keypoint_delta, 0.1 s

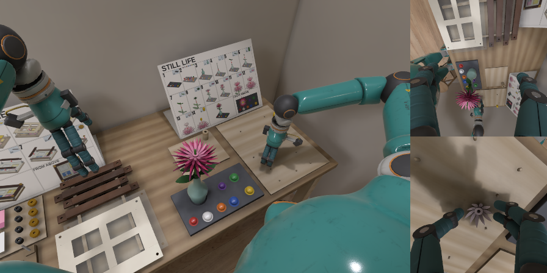R 232 713 538, -2 100 -2, -46 -3 -89, 49, tips 0 -34 146, 12 33 147, -12 33 147. L -265 406 345, 18 98 6, -32 1 95, 126, tips 0 75 145, 12 -74 147, -12 -74 147. Base. Camera 750, -1 75 66, 100 1 0

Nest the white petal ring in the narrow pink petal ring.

R500500500495499490505500510t500505500i500492500m500495500 L500500500500500500500500500 B500500500
